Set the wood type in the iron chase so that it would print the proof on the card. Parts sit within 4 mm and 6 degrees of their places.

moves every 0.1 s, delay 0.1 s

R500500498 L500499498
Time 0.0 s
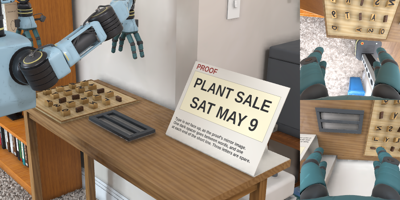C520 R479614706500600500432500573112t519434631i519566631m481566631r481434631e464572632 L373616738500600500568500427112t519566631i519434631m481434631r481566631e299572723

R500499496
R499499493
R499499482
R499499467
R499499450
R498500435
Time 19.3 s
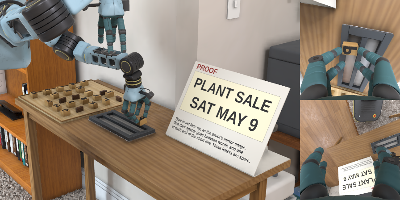C520 R473577587500600500470500595112t519434631i519566631m481566631r481434631e442546521 L488667670507599515434516427031t519523631i519476631m481481630r481519630e420607703

Lt500496499i500507498m500503499r500497499
Lt500494498i500510497m500505498r500494498
L499499501t500493498i500511497m500506498r500493498
hold
L499499502t500494499r500498500
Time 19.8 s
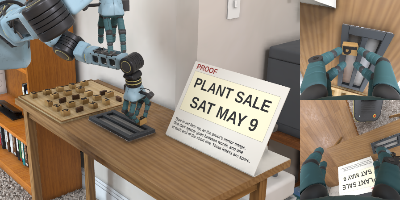C520 R473577587500600500470500595112t519434631i519566631m481566631r481434631e442546521 L488667670507599515434516427030t519522631i519477631m481485629r481515629e420607703

Li500509498m500501500
Lt500495499m500499500r500502500
Lt500496499i500507498m500497501r500503501
Lt500497499i500506499m500496501r500504501
L499500500i500505499m500496501r500504501
L500501496500503500500t500497500
L501502492500505500500t500496499i500507498m500501500r500499500
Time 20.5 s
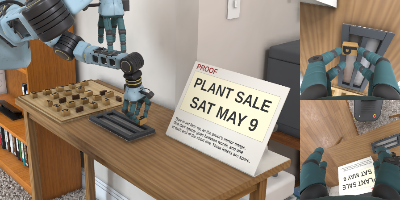C520 R473577587500600500470500595112t519434631i519566631m481566631r481434631e442546521 L488667671507599515434516427030t519523631i519476631m481482630r481518630e420607703

L501506491500505500500t500494499i500510498m500503500r500497500
L501510494m500503499r500497499
L500512497t500495499i500509498
L499511499t500496499i500507498m500499500r500501500
L497508498t500497499i500505499m500497501r500503501
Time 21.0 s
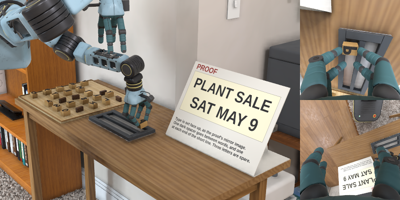C520 R473577587500600500470500595112t519434631i519566631m481566631r481434631e442546521 L489670668508599515431516430030t519523631i519477631m481485629r481515629e420607701

L496506498499501501500i500504499m500496501r500504501
L498506500495501506500t500498500m500496501r500504501
L502506502490500511500t500497500i500505499m500498501r500502501
L504505502490500511500t500496499i500508498m500502500r500498500
L504503500
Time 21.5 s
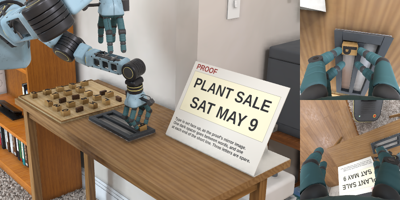C520 R473577587500600500470500595112t519434631i519566631m481566631r481434631e442546521 L489673668503599511429510430031t519523631i519476631m481481630r481519630e421606699

Li500507498m500502499r500498499
Lt500497500i500505499m500499500r500501500
Lt500498500
Li500504499m500497501r500503501
hold
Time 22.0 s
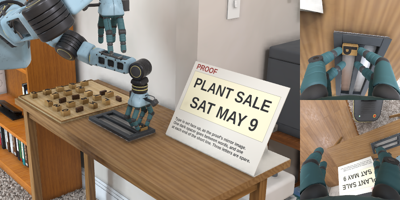C520 R473577587500600500470500595112t519434631i519566631m481566631r481434631e442546521 L490674667497600505429501430031t519523632i519476631m481482630r481518630e423604696

Li500503499
Lt500498499i500502499
L499500500499500499500t500499500i500501500r500499500
L498500501t500501500i500499500r500501500
L498500501498500498500t500504500i500497500m500497500r500503500
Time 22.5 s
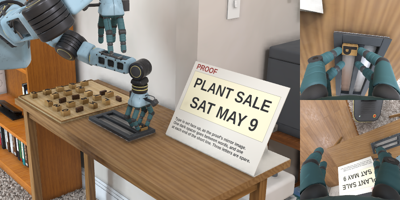C520 R473577587500600500470500595112t519434631i519566631m481566631r481434631e442546521 L490674667497600505429501430031t519523631i519475631m481480631r481520631e423604696

L498500501498500498500t500506500i500495500m500495500r500505500
L499498501498500498500t500507500i500494500m500492500r500508500
L499496501i500497500m500493500r500507500
L499489501t500502500i500499500
L497482504500498500500
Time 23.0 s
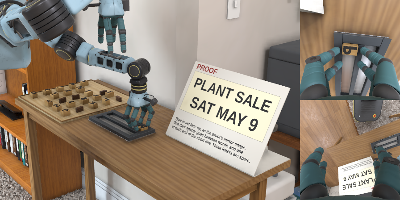C520 R473577587500600500470500595112t519434631i519566631m481566631r481434631e442546521 L490674667499600502429501430044t519530631i519470631m481473631r481527631e422605698

L491477513500493500500t500499500e495500521
L484476524500487500500e489503531
L474482541500478501500
L465489555500470501500
L459496566500464502500
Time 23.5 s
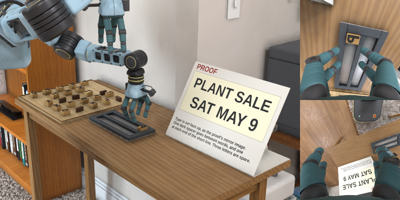C520 R473577587500600500470500595112t519434631i519566631m481566631r481434631e442546521 L485666675499600502440501420044t519530631i519470631m481471631r481529631e416608711

L456499571500461502500
L456500573501460503500
L456500573501459503500e452504542
L456500573500459503500e452500540
L457500573500459502500e451496537
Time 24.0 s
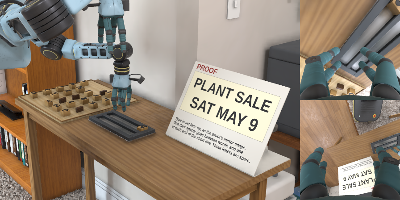C520 R473577587500600500470500595112t519434631i519566631m481566631r481434631e442546521 L470666699497600501482500402044t519530631i519470631m481471631r481529631e400612725

L458501573500459502500
L459503572500460502500
L462507567500463502500
L467510559500467502500
L476510544500476501500
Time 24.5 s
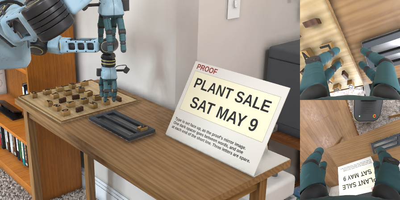C520 R473577587500600500470500595112t519434631i519566631m481566631r481434631e442546521 L454667726495600497536499407044t519530631i519470631m481471631r481529631e381610738

L484508528500484501500
L491505515
hold
hold
hold
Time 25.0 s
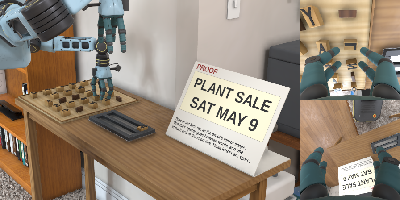C520 R473577587500600500470500595112t519434631i519566631m481566631r481434631e442546521 L448670738494600496556499417044t519530631i519470631m481471631r481529631e375608740

hold
hold
hold
L500500499
hold
hold
L499499499
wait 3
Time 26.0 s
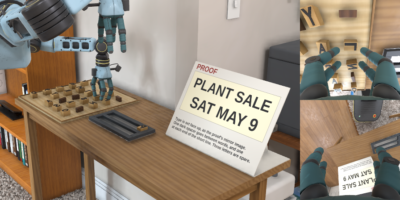C520 R473577587500600500470500595112t519434631i519566631m481566631r481434631e442546521 L448670738494600496556500417044t519530631i519470631m481471631r481529631e375608740

L500506499
L500512499
L501514498
L500512499
hold
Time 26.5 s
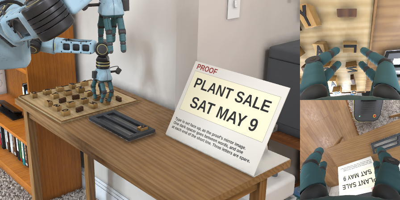C520 R473577587500600500470500595112t519434631i519566631m481566631r481434631e442546521 L448673737494600496556500417044t519530631i519470631m481471631r481529631e375609739

L499504500
hold
hold
hold
Lt500494500i500505500m500504501r500496501
hold
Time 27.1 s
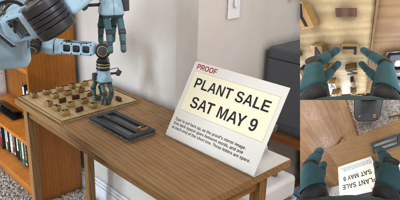C520 R473577587500600500470500595112t519434631i519566631m481566631r481434631e442546521 L448675738494600496556500417042t519529632i519471631m481472631r481528631e376610739

Lt500494500i500505500m500505500r500495500
Lt500496500i500505500m500505500r500495500
Lt500496499i500505499m500506499r500494499
Lt500493497i500510497m500510497r500490497
Lt500491497i500512496m500511496r500489496
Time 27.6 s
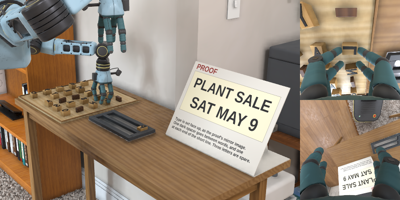C520 R473577587500600500470500595112t519434631i519566631m481566631r481434631e442546521 L448675737494600496556500417031t519523631i519476631m481478631r481522631e376610739

Lt500494498i500510497m500507498r500493498
L499498500t500494499i500510498
L499493500t500495499i500509498m500499501r500501501
L500486499i500507498m500498501r500502501
L502476494501503500500t500496499i500506498m500496501r500504501
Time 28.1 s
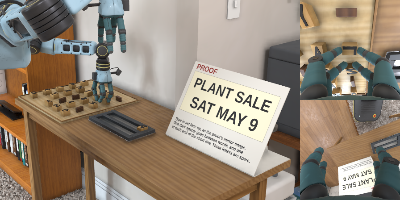C520 R473577587500600500470500595112t519434631i519566631m481566631r481434631e442546521 L448673737494600496556500417030t519522631i519476631m481486629r481514629e375609739

L506469487501508500500t500497500i500505499m500495501r500505501
L513472472502518501500t500498500i500504499
L521481457503528502500m500497501r500503501
L528491444504537502500t500497499e540505484
L533496436504542501500i500505499m500500501r500500501e546505479
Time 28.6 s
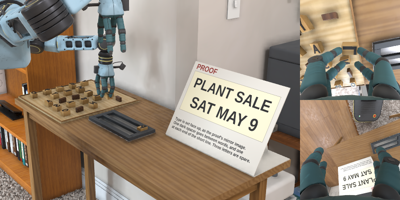C520 R473577587500600500470500595112t519434631i519566631m481566631r481434631e442546521 L453665729493600500539502408030t519523631i519476631m481481630r481519630e379609739

L535498433504545501500t500496499m500501500r500499500
L536498431504546500500i500506499
L537498431504546499500i500505499
L537498431504546498500t500497500r500501500
L538500430504546498500i500504499m500499500
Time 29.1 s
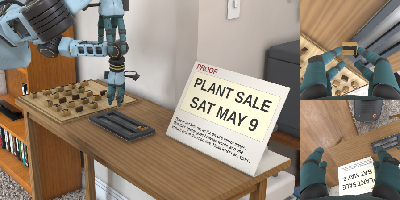C520 R473577587500600500470500595112t519434631i519566631m481566631r481434631e442546521 L467664703494599510480508402030t519522631i519476631m481482630r481518630e398611729

L538502431504546497500t500498499
L536505436504542497500t500498499i500503499m500498500r500502500
L532507444503538496500
L524507459501528497500i500504499r500501500
L515506474500518497500t500495499i500508498m500504499r500496499
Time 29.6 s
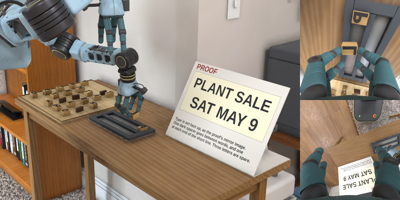C520 R473577587500600500470500595112t519434631i519566631m481566631r481434631e442546521 L482666679504599516430514430031t519522631i519475631m481480630r481520630e414608713

L507504487500509498500t500494499i500510498m500506499r500494499
L502502494i500510498
Li500509498m500503499
Lt500496499i500507499m500499500r500501500
Lt500497499i500505499m500497501r500503501
Li500504499m500496501r500504501
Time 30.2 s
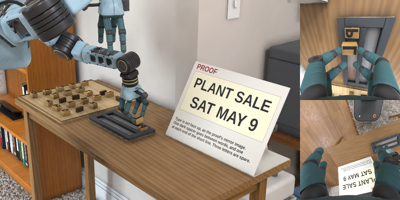C520 R473577587500600500470500595112t519434631i519566631m481566631r481434631e442546521 L485667674508598516423516438030t519522631i519476631m481485629r481515629e417607708

Lt500498499i500504499m500496501r500504501
Lt500498500i500503500
Lm500497501
L499499502i500505499m500499500
Li500504499
hold
Li500503499m500499500r500501500
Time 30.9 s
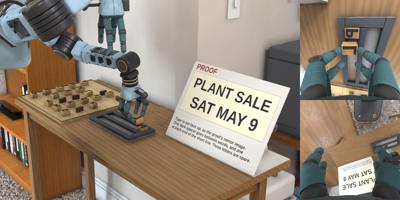C520 R473577587500600500470500595112t519434631i519566631m481566631r481434631e442546521 L485667674508598516423516438031t519523632i519476631m481480630r481520631e417608708

Lt500498499
hold
Li500502499r500501500
L499503499t500497500i500505499m500501500r500499500
L499508498t500495499i500508498m500504499r500496499e502498497
L500512497i500509498m500505499r500494499
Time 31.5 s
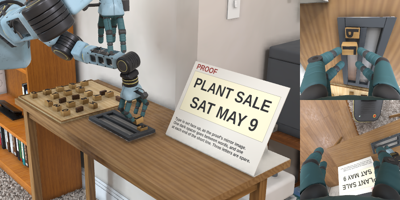C520 R473577587500600500470500595112t519434631i519566631m481566631r481434631e442546521 L485668674508598516423516438030t519522631i519476631m481480630r481520630e417608708

L500513498i500508498m500503499r500496499
L499511498t500497499i500506499m500500501r500500499
L496507497499500500500i500505499m500498500r500503500
L496505498496500503500t500498500i500504500m500497501
L500506501492500510500i500503499r500503501
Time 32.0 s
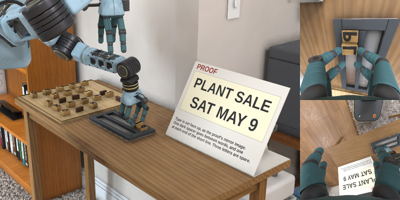C520 R473577587500600500470500595112t519434631i519566631m481566631r481434631e442546521 L485672672507599515423515438030t519522631i519476631m481482630r481518630e418608706

L503507503490500512500
L504505501492500510500t500499499m500498500r500502501
L503502499
hold
Lt500497499i500505499m500501499r500499499
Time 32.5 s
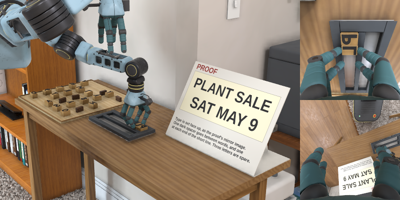C520 R473577587500600500470500595112t519434631i519566631m481566631r481434631e442546521 L486674672496600506422500437031t519523631i519475631m481479630r481521631e421606702

Lt500494499i500509498m500506499r500494498
Lt500493498i500511497m500508498r500492498
Lt500493498i500512497
Lt500494499i500510498m500503500r500497500
Lt500497499i500505499m500499500r500501500
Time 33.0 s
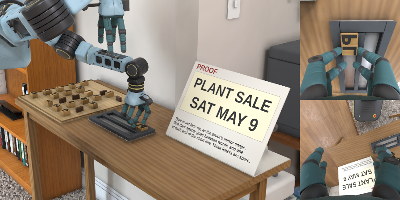C520 R473577587500600500470500595112t519434631i519566631m481566631r481434631e442546521 L486674672496600506422500437029t518522631i519476631m481486629r481513629e421606702

L499500501499500499500t500501500i500499500m500497501r500503500
L499500501498500498500t500502500i500498500m500495501r500505501
L499500501497500498500t500504500i500496500m500494501r500506501
L499499501497500498500t500507500i500493500m500489501r500511501
L498498501i500495500m500490501r500510501
L498493501t500503500i500498500m500492501r500509501
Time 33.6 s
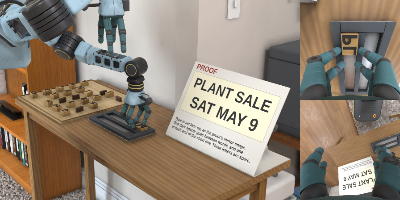C520 R473577587500600500470500595112t519434631i519566631m481566631r481434631e442546521 L486674672498600503422500437038t518526631i519472631m481480630r481520630e420606704

L497486502m500495501
L492479507i500501500
L482475516m500498500
L466478529500501500500
L450486544
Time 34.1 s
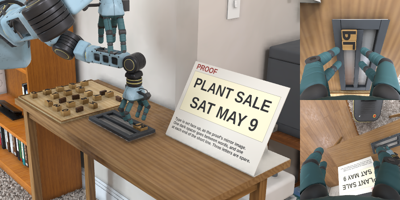C520 R473577587500600500470500595112t519434631i519566631m481566631r481434631e442546521 L484668675499600502422501437043t518529631i519470631m481471631r481529631e416607712

L436493556501501501500e447506563
L428498563501501502500e438500566
L424499566e432491564
L422500566501502503500r500501500e428482559
L422500567e426470555
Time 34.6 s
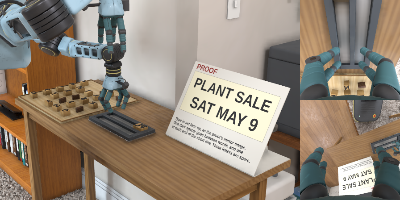C520 R473577587500600500470500595112t519434631i519566631m481566631r481434631e442546521 L462666693499600503421501438043t518529631i519470631m481471631r481529631e397609732

L422500566502502503500
L423500567
L423502566
L426505563501501502500
L432508558501502502500
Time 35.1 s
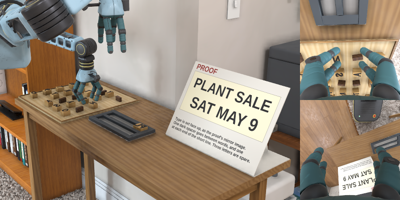C520 R473577587500600500470500595112t519434631i519566631m481566631r481434631e442546521 L430666721498600505420501440043t518529631i519470631m481471631r481530631e363587753

L445510547
L462508533
L477506519
hold
hold
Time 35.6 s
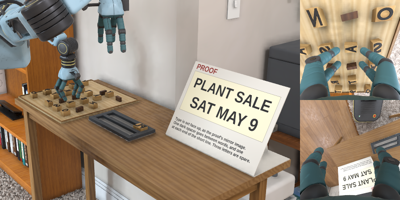C520 R473577587500600500470500595112t519434631i519566631m481566631r481434631e442546521 L413669736496600505419500441043t518529631i519470631m481471631r481530631e355572756

L498500501
hold
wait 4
L500500499
hold
hold
